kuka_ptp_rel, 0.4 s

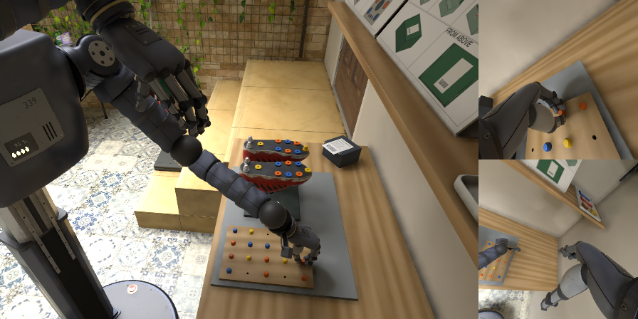R joints 120 10 -78 101 -95 102 -91, 438 54 613, 0 0 -100, 100 0 0, 96, tips 15 -12 123, 21 106 124, 4 106 125, -13 107 122, -28 104 102. L joints 32 16 -28 53 -3 -54 56, 649 304 40, 0 0 -100, -85 -53 0, 7, tips 14 -35 124, 25 -56 126, 6 -57 125, -10 -40 61, -21 -39 55. Torso joints 875. Base. Camera 718 -269 843, -35 71 -61, 89 45 0

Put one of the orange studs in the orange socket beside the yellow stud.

L: PTP_REL {A1 -1.45, A2 5.27, A3 0.52, A4 12.59, A5 4.60, A6 -9.45, A7 -1.54}
L: GRIP(0.0)
L: SET_middle({middle_x 0.1, middle_y 1.0, middle_z 0.1})
L: SET_ring({ring_x 0.1, ring_y -0.9, ring_z -2.3})
L: SET_little({little_x -0.5, little_y -1.4, little_z -2.2})
